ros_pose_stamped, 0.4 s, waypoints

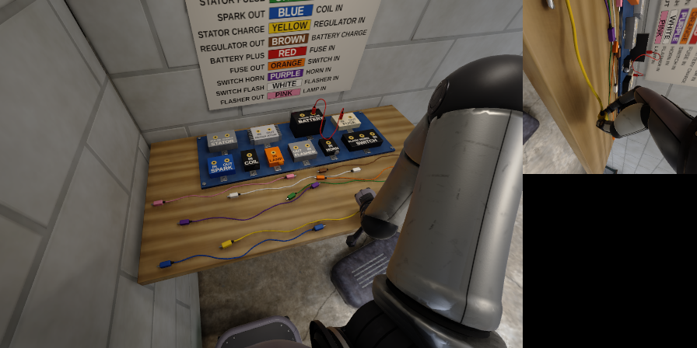R 358 -415 46, -1 -64 -77, 100 -1 0, 3, tips 13 28 104, 14 49 105, 6 37 54, -9 35 49. Base. Head -14 52. Camera 123 -20 614, 60 -15 -78, -25 -97 0
pose: {position: {x: 0.3577, y: -0.4147, z: 0.0462}, orientation: {x: 0.667, y: 0.663, z: -0.241, w: 0.239}}
gripper: {position: 0.0025}
thumb: {thumb_x: 0.0128, thumb_y: 0.0279, thumb_z: 0.1041}
index: {index_x: 0.0138, index_y: 0.0493, index_z: 0.1050}
middle: {middle_x: 0.0056, middle_y: 0.0367, middle_z: 0.0541}
ring: {ring_x: -0.0086, ring_y: 0.0348, ring_z: 0.0488}
base: {forward: 0.0000, left: 0.0000, turn_left: 0.000}
head: {pan: -0.248, tilt: 0.899}

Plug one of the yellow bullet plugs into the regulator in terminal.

pose: {position: {x: 0.3583, y: -0.4151, z: 0.0543}, orientation: {x: 0.667, y: 0.663, z: -0.242, w: 0.239}}
gripper: {position: 0.0005}
thumb: {thumb_x: 0.0138, thumb_y: 0.0388, thumb_z: 0.1007}
index: {index_x: 0.0153, index_y: 0.0387, index_z: 0.1018}
middle: {middle_x: 0.0056, middle_y: 0.0372, middle_z: 0.0530}
ring: {ring_x: -0.0086, ring_y: 0.0353, ring_z: 0.0477}
base: {forward: -0.0005, left: 0.0003, turn_left: 0.000}
